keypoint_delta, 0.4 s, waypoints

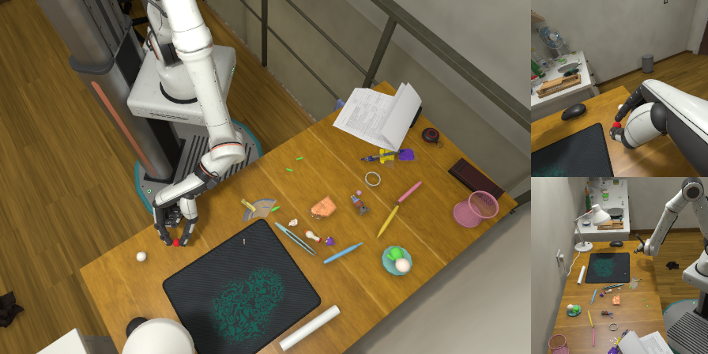R -241 931 249, -5 69 -72, -100 0 7, 4, tips 22 47 177, 22 85 179, 9 62 104, -14 57 92, -30 56 84. Camera 1759, 0 91 42, 100 0 0

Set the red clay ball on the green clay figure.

R625475503547477492557477480t500501499i500499499m500500500r500500499l501500500
